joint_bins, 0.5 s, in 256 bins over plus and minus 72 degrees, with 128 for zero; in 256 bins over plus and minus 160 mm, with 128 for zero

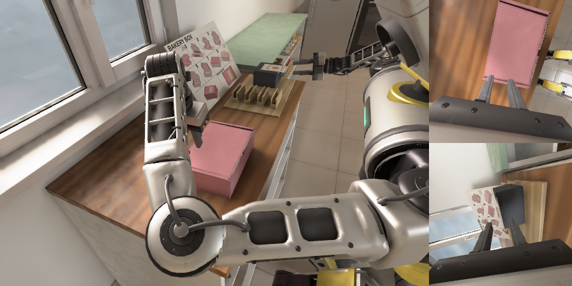R joints 63 114 -105 87 -136 -47 134, 343 -619 92, 98 13 -14, -14 -2 -99, 34. L joints 89 33 -67 92 97 -99 153, 470 101 160, 1 -26 -97, -100 -5 0, 30. Torso joints 281. Base. Camera 199 489 525, 37 -69 -63, -90 -43 -5

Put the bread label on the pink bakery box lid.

129 121 131 126 132 135 125 52 128 128 128 128 128 128 128 69 128 128 128 128
